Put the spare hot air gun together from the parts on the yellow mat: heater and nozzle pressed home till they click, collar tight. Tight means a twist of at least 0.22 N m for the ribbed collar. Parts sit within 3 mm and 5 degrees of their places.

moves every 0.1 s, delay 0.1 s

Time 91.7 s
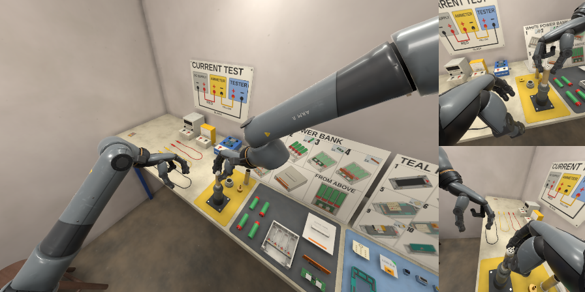C538 R499600336461592490464495593017t517530624i525564625m506561625r486543557e567492278 L461604338540589479453500412060t517492624i527415625m506415625r487460566e398608257 E503538

Rt500494500i501506500r500498506
Rt500497500r500498507
Ri500501499r500499505
Rr500500504
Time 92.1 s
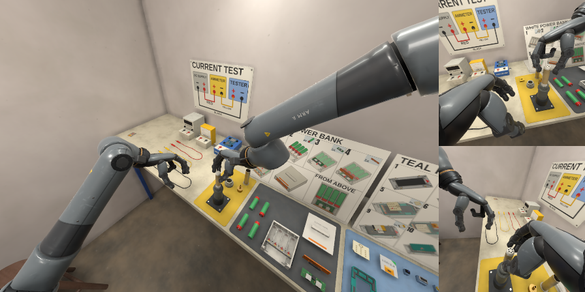C538 R499600336461592490464495593029t517524624i526570625m506569625r487540563e567492278 L461604338540589479453500412060t517492624i527415625m506415625r487460566e398608257 E503538

hold
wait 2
R503497501t500495500i500505500m500505500
R507493502t500489500i501511500m500511500
R514485507t500488500i501512500m500512500
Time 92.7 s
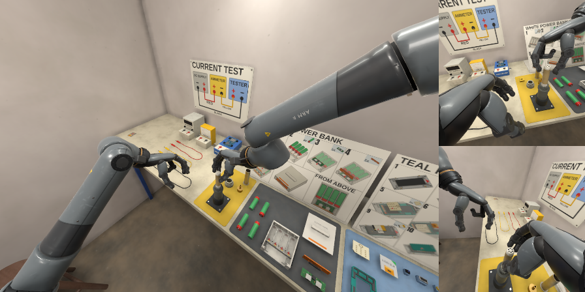C538 R500600337461592490464495593031t517523624i526571624m506571625r487541566e567491277 L461604338540589479453500412060t517492624i527415625m506415625r487460566e398608257 E503538

R522479512
R528479518499499500500
R532485522498499500500e509499494
R534493525498499500500e519508501
